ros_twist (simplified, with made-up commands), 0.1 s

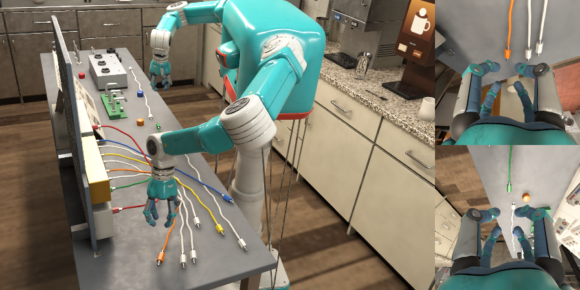R 347 -275 219, 1 -24 -97, 77 -62 16, 37, tips 0 -25 123, 25 0 123, 0 25 123, -25 0 123. L 372 424 128, 4 24 -97, -84 -52 -16, 37, tips 0 25 123, 25 0 123, 0 -25 123, -25 0 123. Base. Camera 400 1252 881, -17 -84 -52, -99 16 6

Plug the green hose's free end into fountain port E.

right_twist: {linear: {x: 0.012, y: -0.019, z: -0.150}, angular: {x: 0.00, y: 0.00, z: 0.00}}
right_gripper: {position: 0.037}
right_thumb: {thumb_x: 0.000, thumb_y: 0.000, thumb_z: 0.000}
right_index: {index_x: 0.000, index_y: 0.000, index_z: 0.000}
right_middle: {middle_x: 0.000, middle_y: 0.000, middle_z: 0.000}
right_ring: {ring_x: 0.000, ring_y: 0.000, ring_z: 0.000}
left_twist: {linear: {x: 0.004, y: 0.015, z: -0.118}, angular: {x: 0.00, y: 0.00, z: 0.00}}
left_gripper: {position: 0.038}
left_thumb: {thumb_x: 0.000, thumb_y: 0.000, thumb_z: 0.000}
left_index: {index_x: 0.000, index_y: 0.000, index_z: 0.000}
left_middle: {middle_x: 0.000, middle_y: 0.000, middle_z: 0.000}
left_ring: {ring_x: 0.000, ring_y: 0.000, ring_z: 0.000}
cmd_vel: {linear: {x: 0.008, y: -0.001}, angular: {z: 0.03}}
